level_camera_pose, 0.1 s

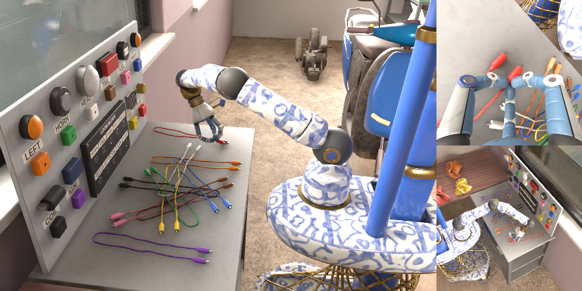R -6 716 1238, 43 85 -31, -17 -26 -95, 4, tips 0 -10 132, 11 6 130, -6 5 132. Base. Camera 742, 0 51 86, 100 -1 0
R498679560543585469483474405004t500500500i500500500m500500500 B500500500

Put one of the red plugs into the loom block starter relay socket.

R498675560544585469483474405000t500505497i497498498m506494494
